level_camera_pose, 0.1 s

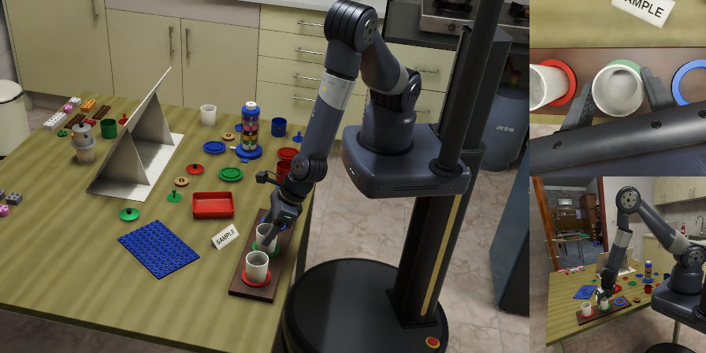R 55 960 1143, -41 91 -2, -6 -1 100, 55. Base. Camera 1813, 3 57 82, 100 -5 0
R514740536459591498494499600055 B500500500

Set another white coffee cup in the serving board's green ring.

R513741536459591498494500600053
